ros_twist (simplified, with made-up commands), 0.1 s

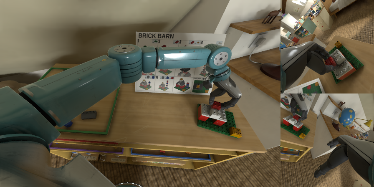R 455 -355 199, 0 0 -100, 100 0 0, 96, tips 15 -12 123, 21 106 124, 4 106 125. L 628 -97 83, 0 0 -100, -21 98 0, 25, tips 13 -26 124, 23 -66 125, 5 -66 125. Base. Head 32 49. Camera 229 41 457, 56 35 -75, 53 -85 0

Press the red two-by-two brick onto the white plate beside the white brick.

right_twist: {linear: {x: 0.000, y: 0.000, z: 0.000}, angular: {x: 0.00, y: 0.00, z: 0.00}}
right_gripper: {position: 0.096}
right_thumb: {thumb_x: 0.000, thumb_y: 0.000, thumb_z: 0.000}
right_index: {index_x: 0.000, index_y: 0.000, index_z: 0.000}
right_middle: {middle_x: 0.000, middle_y: 0.000, middle_z: 0.000}
left_twist: {linear: {x: 0.000, y: 0.000, z: 0.000}, angular: {x: 0.00, y: 0.00, z: 0.00}}
left_gripper: {position: 0.010}
left_thumb: {thumb_x: 0.000, thumb_y: 0.000, thumb_z: 0.000}
left_index: {index_x: 0.000, index_y: 0.000, index_z: 0.000}
left_middle: {middle_x: 0.000, middle_y: 0.000, middle_z: 0.000}
cmd_vel: {linear: {x: 0.000, y: 0.000}, angular: {z: 0.00}}
head: {pan: 0.00, tilt: 0.00}
